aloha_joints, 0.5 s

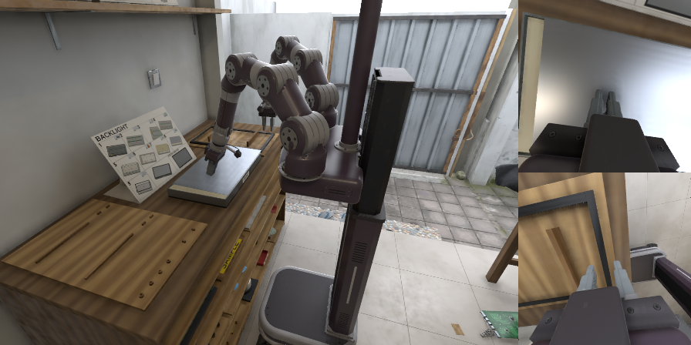R joints 46 43 20 82 -1 36 44, 368 -515 99, -1 1 -100, -100 1 1, 34. L joints -33 44 27 84 -55 14 86, 487 -42 58, 35 0 -94, 0 -100 0, 11. Torso joints 765. Base. Camera -40 866 637, 28 -82 -50, -95 -31 -1
[-0.583, 0.771, 0.474, 1.461, -0.965, 0.236, 1.503, 0.11, 0.811, 0.749, 0.350, 1.432, -0.009, 0.621, 0.772, 0.36, 0.765, 0.000, 0.000, 0.000]

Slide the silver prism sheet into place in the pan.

[-0.541, 0.704, 0.581, 1.450, -1.064, 0.207, 1.567, 0.11, 0.811, 0.749, 0.350, 1.432, -0.009, 0.621, 0.773, 0.36, 0.764, 0.000, 0.000, 0.000]
